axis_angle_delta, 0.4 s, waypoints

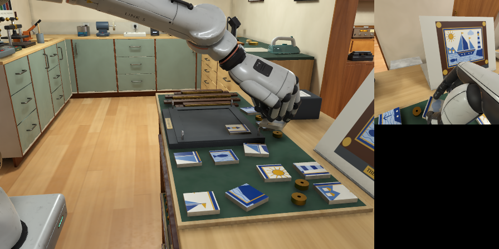R 744 139 95, 32 39 -86, 78 -63 0, 19, tips 21 39 177, 22 93 178, 10 64 89, -14 61 79, -31 59 72. Base. Camera 421 -563 346, 12 93 -36, 99 -13 1

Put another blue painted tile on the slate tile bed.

position: -2.4 3.8 1.1; rotation: 0.00 0.00 -1.00 14.8; gripper: 0.3; thumb: 0.1 1.9 -0.5; index: 0.2 -1.8 -0.5; middle: 0.0 0.0 0.0; ring: -0.1 0.0 0.0; little: 0.1 0.0 0.0
base: 0.0 0.0 0.0
